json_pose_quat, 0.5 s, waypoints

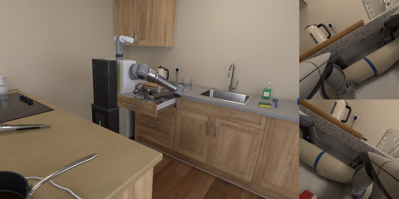R 666 -82 794, 26 13 -96, 96 -1 27, 30, tips 14 24 134, 25 71 136, 7 70 135, -11 71 132. L 668 95 793, 26 -13 -96, -96 0 -27, 30, tips 15 -27 134, 25 -73 135, 7 -72 135, -11 -73 132. Base. Camera -1046 -1164 1400, 77 57 -28, 60 -80 4
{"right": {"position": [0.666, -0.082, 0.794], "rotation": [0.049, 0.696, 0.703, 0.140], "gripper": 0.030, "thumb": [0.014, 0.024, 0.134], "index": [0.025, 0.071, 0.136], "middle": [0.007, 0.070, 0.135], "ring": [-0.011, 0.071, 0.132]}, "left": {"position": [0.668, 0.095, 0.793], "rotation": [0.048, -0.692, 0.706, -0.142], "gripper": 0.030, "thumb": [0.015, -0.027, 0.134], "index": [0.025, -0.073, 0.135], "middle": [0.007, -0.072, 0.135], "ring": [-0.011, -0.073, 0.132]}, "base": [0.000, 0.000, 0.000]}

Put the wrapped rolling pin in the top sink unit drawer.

{"right": {"position": [0.659, -0.082, 0.787], "rotation": [0.022, 0.699, 0.706, 0.112], "gripper": 0.016, "thumb": [0.015, 0.032, 0.133], "index": [0.024, 0.067, 0.135], "middle": [0.006, 0.069, 0.135], "ring": [-0.011, 0.070, 0.131]}, "left": {"position": [0.660, 0.095, 0.788], "rotation": [0.021, -0.698, 0.707, -0.112], "gripper": 0.015, "thumb": [0.017, -0.049, 0.128], "index": [0.024, -0.059, 0.132], "middle": [0.007, -0.066, 0.132], "ring": [-0.011, -0.069, 0.131]}, "base": [0.000, 0.000, -0.001]}
